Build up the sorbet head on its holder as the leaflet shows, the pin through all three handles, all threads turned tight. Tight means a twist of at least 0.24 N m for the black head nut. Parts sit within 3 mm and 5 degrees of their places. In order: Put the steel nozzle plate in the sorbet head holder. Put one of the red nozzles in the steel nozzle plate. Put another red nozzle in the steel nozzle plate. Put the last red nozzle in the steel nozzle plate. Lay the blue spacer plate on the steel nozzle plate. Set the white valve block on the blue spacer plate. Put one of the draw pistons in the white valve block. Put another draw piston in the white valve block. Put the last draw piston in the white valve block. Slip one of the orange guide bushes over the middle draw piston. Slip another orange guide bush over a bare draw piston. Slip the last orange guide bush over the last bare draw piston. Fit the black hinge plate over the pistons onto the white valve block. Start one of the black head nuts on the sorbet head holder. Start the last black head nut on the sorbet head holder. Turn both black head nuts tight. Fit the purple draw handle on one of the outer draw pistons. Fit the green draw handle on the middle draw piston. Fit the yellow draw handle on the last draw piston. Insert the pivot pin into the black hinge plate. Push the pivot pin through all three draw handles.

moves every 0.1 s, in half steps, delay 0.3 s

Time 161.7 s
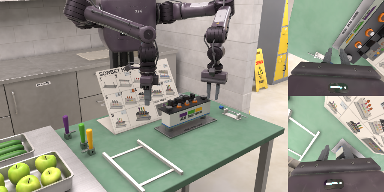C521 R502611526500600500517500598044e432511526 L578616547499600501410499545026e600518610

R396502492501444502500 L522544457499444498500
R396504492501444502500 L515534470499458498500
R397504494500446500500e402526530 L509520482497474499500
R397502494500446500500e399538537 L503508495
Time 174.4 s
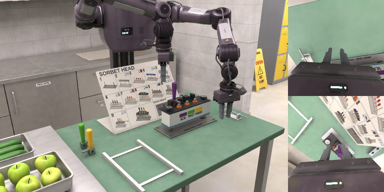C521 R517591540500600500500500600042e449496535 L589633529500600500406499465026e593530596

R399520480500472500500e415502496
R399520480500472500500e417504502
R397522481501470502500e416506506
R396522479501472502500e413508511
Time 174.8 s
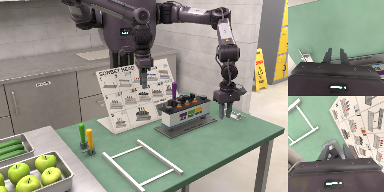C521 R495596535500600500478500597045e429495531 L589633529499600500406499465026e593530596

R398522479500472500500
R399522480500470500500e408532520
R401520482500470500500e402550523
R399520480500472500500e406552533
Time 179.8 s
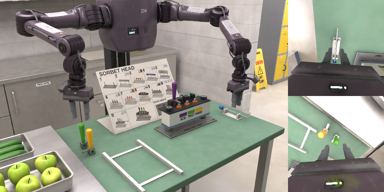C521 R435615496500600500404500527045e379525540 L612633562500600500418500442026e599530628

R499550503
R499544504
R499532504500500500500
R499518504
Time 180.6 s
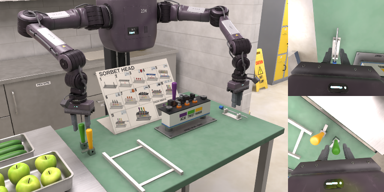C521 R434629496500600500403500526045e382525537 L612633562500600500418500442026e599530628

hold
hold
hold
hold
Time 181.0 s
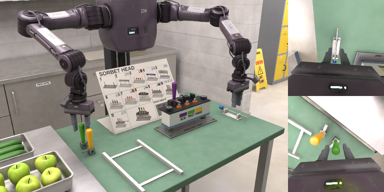C521 R434629496500600500403500526045e382525537 L612633562500600500418500442026e599530628

R501494502
R503472503
R509450508500502500500
R529436518500512500500
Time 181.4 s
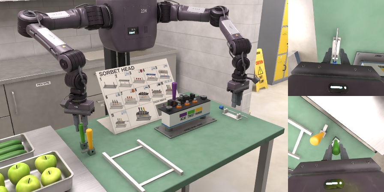C521 R434629496500600500403500526023e382525537 L612633562500600500418500442026e599530628

R554430529500522500500
R571434536500526500500
R578440540500528500500
R581440541500530500500
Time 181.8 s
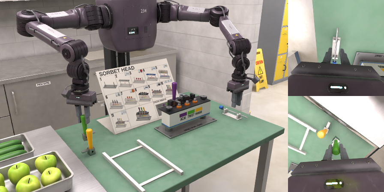C521 R439618498500600500405500532023e381525538 L612633562500600500418500442026e599530628

R579442542500532500500
R579442543502532499500e556464459
R579442543502530499500e567442461
R579442542500530500500e572426468
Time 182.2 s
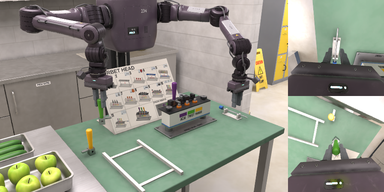C521 R456605507500600499414500552023e387521532 L612633562500600500418500442026e599530628

R578442540500532500500e575422478
R579442542500532500500e577422485
R577442542500532500500e580428493
R577442542502532499500e580430501
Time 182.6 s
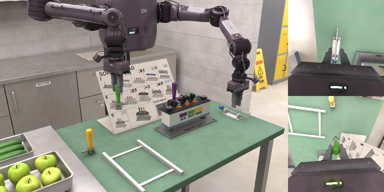C521 R473592516500600500429500570023e400509525 L612633562500600500418500442026e599530628

R578442540501532497500e580440506
R581446541499532498500e582446511
R581450543500532500500e583450517
R583456542500532500500e585464516
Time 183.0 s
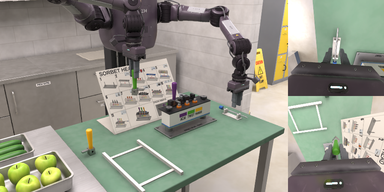C521 R491579525499600500448500586023e417493524 L612633562500600500418500442026e599530628

R586462544499534498500e587474516
R589470547501536497500e588472526
R589478547501536497500e592478529
R588492545499536498500e596498523
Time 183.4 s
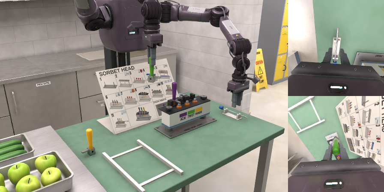C521 R507570533499600499468500595023e435482528 L612633562500600500418500442026e599530628

R588510545499534498500e597514519
R576538538500530500500e590530513
R561564531500526500500e580544506
R540582520499518498500e560550497
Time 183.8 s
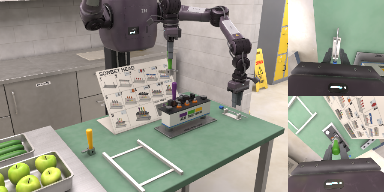C521 R530566544499600500499500600023e454477533 L612633562500600500418500442026e599530628

R521586512499510498500
R506570504
R498550501
R494526500499500498500
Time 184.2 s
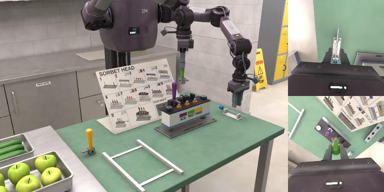C521 R543581551499600500516500599023e472486536 L613633562500600500418499442026e599530628

hold
hold
hold
hold
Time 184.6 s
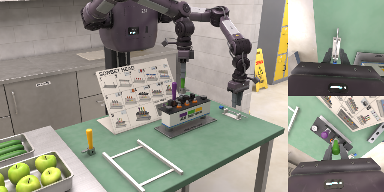C521 R543591551500600500517500599023e476492534 L612633562500600500418500442026e599530628

hold
R496498499
R493498498
hold
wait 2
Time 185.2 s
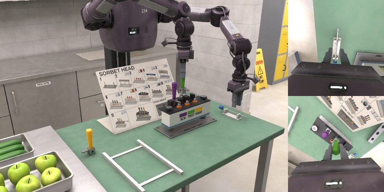C521 R543591551500600500517500599023e476492534 L612633562500600500418500442026e599530628

R499504509488500502500
R499508517476500504500
R499510517474498504500
R498510513480498502500
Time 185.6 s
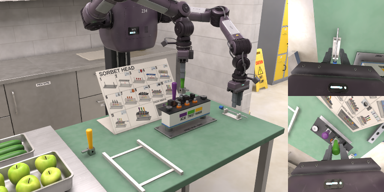C521 R543591551500600498517502599023e475492533 L612633562500600500418500442026e599530628

R496510506488500502500
R496508501
R496506499
R496506499
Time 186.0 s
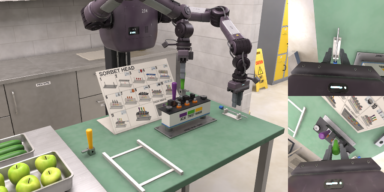C521 R543593554497598482515519597023e483491541 L613633563499600500418499442026e599530628

R499506503
R502504506
R496504501504500494500
R491506497507500489500
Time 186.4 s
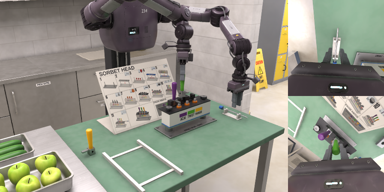C521 R543595554497598481516519597023e484492541 L612633562500600500418500442026e599530628

R491504497506500492500
R493500498
hold
hold
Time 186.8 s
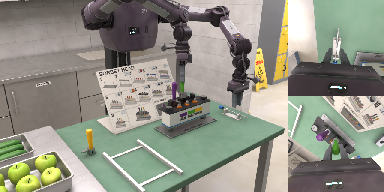C521 R543597554501599484516515597023e482493538 L612633562500600500418499442026e599530628

hold
hold
R491512497505498490500
R487524494509498482500
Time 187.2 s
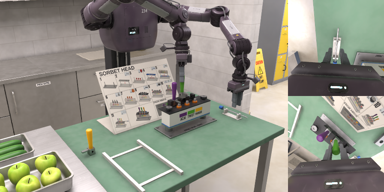C521 R543597554501599485516515598023e481494537 L612633562500600500418499442026e599530628

R488520495
R494510500503500497500
R497506505500500500500
R496504506
